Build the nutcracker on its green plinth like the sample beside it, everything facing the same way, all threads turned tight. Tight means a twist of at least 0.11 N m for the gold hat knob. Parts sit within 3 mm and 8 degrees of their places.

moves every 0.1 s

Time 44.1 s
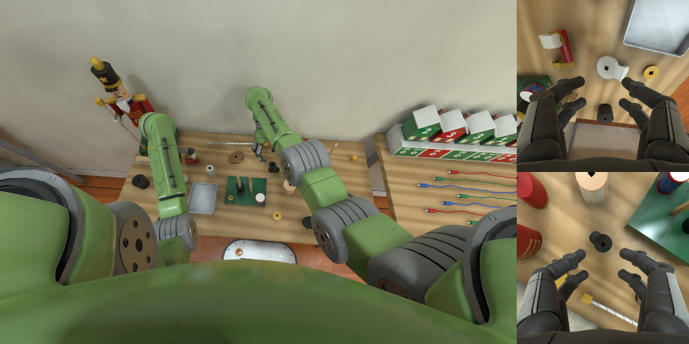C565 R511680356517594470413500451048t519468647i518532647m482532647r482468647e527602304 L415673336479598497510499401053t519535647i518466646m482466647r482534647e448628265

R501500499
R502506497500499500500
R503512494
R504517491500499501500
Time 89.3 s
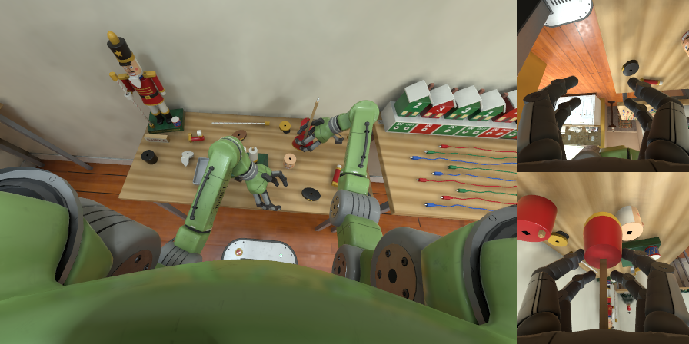C565 R544666367443580520468501405047t519469647i518533647m482519644r482480645e559622280 L516659304559579481531500595072t519544646i518456647m482457647r482544647e451630247

R448462487499492501500t500509498i500486497m500501500r500499500
R447463487500492501500t500508498i500488498m500503501r500497501
R446464486500492501500t500507498i500489498m500504501r500496501
R444466485500492501500m500504501r500496501
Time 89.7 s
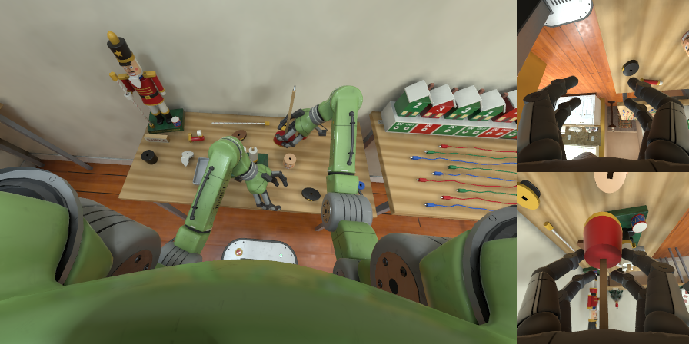C565 R523651362441580514478501402047t519469647i518533647m482519644r482480644e553618278 L516659304559579481531500595072t519544646i518456647m482457647r482544647e451630247

R443472484499492501500m500502501r500498501
R442478483499493501500t499510498i500485497m500497499r500503499
R444487483500494501500t499512497i500482496m500493498r500507498
R449495484500495501500i500481496
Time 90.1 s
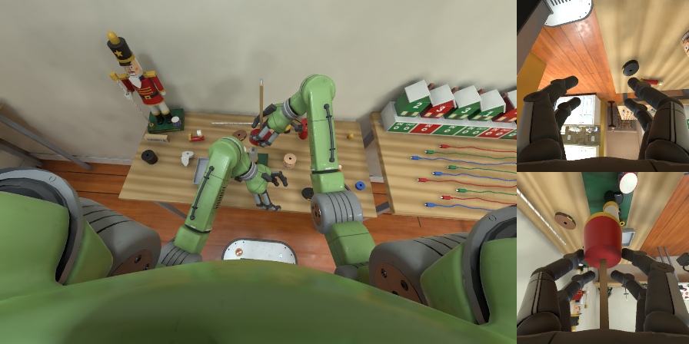C565 R497640354440579507489500401047t518469647i518532647m482519644r482481644e545616278 L516659304559579481531500595072t519544646i518456647m482457647r482544647e451630247

R465506488500496501500i500483496m500497499r500503499
R481513494t500511498i500485497m500501501r500499501
R494512497500499501500t501509498i500487497m500504501r500496501
Rt501508499i500488498m500505502r500495502
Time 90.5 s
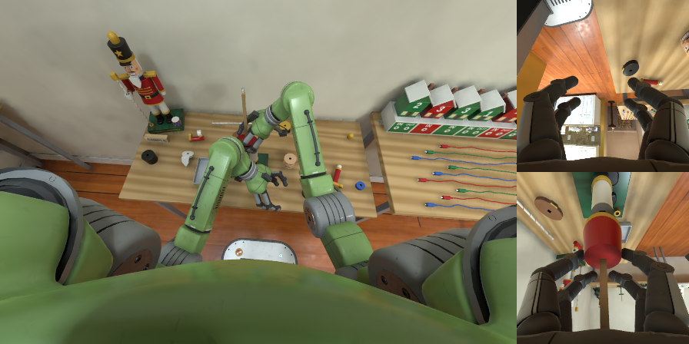C565 R486644351439579504493500400047t518469647i518532647m482517644r482483644e542618277 L516659304559579481531500595072t519544646i518456647m482457647r482544647e451630247

Rt500507499i500490498m500505501r500495501
hold
Rt500508498i500489498m500501500r500499500
Rt500509498i500488498m500499500r500501500
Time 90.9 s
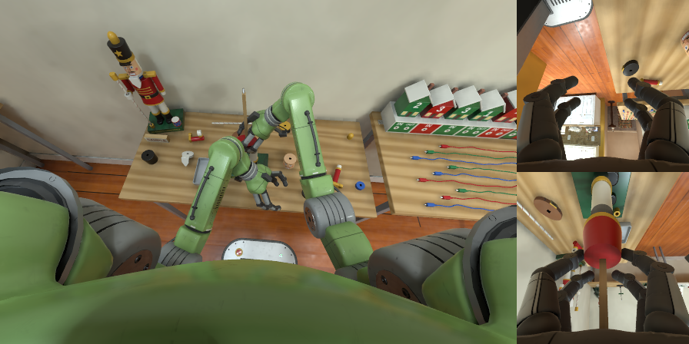C565 R486644351438579504493500400048t518468647i518532647m482521645r482478645e542618277 L516659304559579481531500595072t519544646i518456647m482457647r482544647e451630247

R500500499t500511498i500485497m500496499r500504499
R500502499501500500500m500496499
R499503499
R500503498t500509498i499487497m500501500r500499500
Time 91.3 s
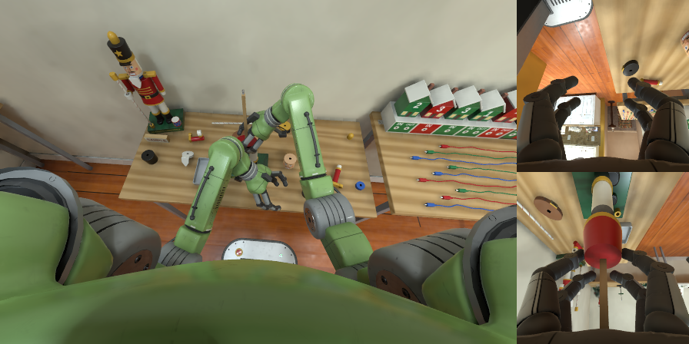C565 R486645351438579505493501400047t518469647i518532647m482518644r482481644e542618276 L516659304559579481531500595072t519544646i518456647m482457647r482544647e451630247

R500503499t500508498i499489498m500503501r500497501
R501504499t500506498i499490498m500505501r500495501
R500504499t500506499i499491498
R500504499i499490498r500498500
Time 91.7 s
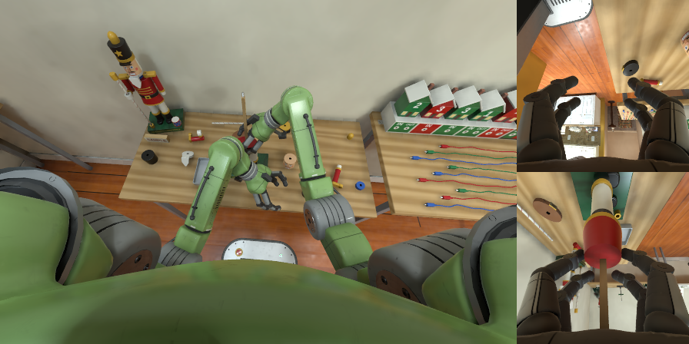C565 R486647351438579505493501400048t518468647i518533647m482522645r482478645e543619276 L516659304559579481531500595072t519544646i518456647m482457647r482544647e451630247

R500505499t500511498i499485497m500496499r500504499
R500506499t500514497i499481496m500491498r500509498
R501507499i499481496m500492498r500508498
R500505499t500511497i499483496m500497499r500503499
